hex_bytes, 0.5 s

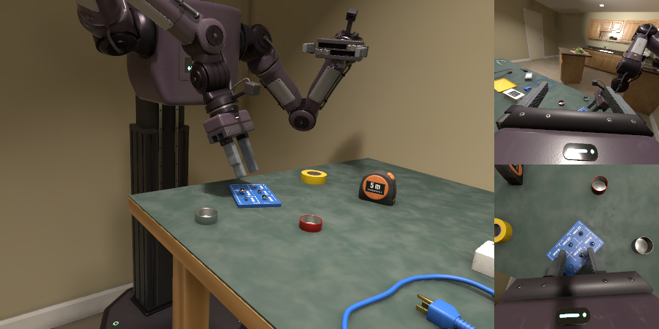R 10 215 762, 41 88 -23, -50 1 -87, 41. L 191 -37 907, -42 7 -91, -91 -4 42, 110. Camera 1135, 1 26 97, 100 -6 0

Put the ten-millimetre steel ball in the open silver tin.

7FF802804800800800A0964B7F0820800800800000
